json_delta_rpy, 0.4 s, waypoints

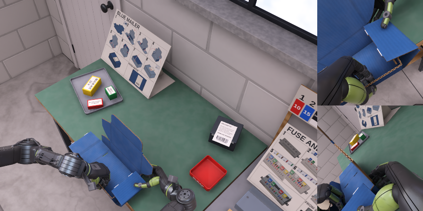R 536 -96 922, -65 70 -29, 76 63 -18, 62, tips 16 9 125, 21 87 125, 4 85 125, -12 82 121, -27 83 109. L 407 -12 890, -19 -8 -98, -98 1 19, 0, tips 16 -42 122, 21 -56 124, 4 -57 124, -12 -56 122, -27 -56 110. Base. Camera 236 -542 2012, 43 47 -77, 74 -67 0

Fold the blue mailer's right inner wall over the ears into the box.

{"right": {"position": {"x": -0.3, "y": -0.8, "z": -6.1}, "grip": 0.65, "thumb": {"thumb_x": -1.0, "thumb_y": -2.2, "thumb_z": -0.1}, "index": {"index_x": 0.1, "index_y": -2.1, "index_z": 0.0}, "middle": {"middle_x": 0.0, "middle_y": -0.7, "middle_z": 0.0}, "ring": {"ring_x": 0.0, "ring_y": -1.5, "ring_z": 0.0}, "little": {"little_x": -0.3, "little_y": 0.7, "little_z": -0.3}}, "left": {"position": {"x": 0.4, "y": 0.0, "z": -0.9}, "rotation": {"roll": 0.0, "pitch": 0.2, "yaw": 0.1}, "thumb": {"thumb_x": 3.9, "thumb_y": -21.9, "thumb_z": -10.1}, "index": {"index_x": -0.5, "index_y": 12.5, "index_z": -5.1}, "middle": {"middle_x": 0.0, "middle_y": 4.1, "middle_z": -1.4}, "ring": {"ring_x": 0.4, "ring_y": 3.6, "ring_z": -1.7}, "little": {"little_x": 0.1, "little_y": 0.3, "little_z": 0.0}}, "base": {"forward": 0.6, "left": -0.5, "turn_left": 0.0}}
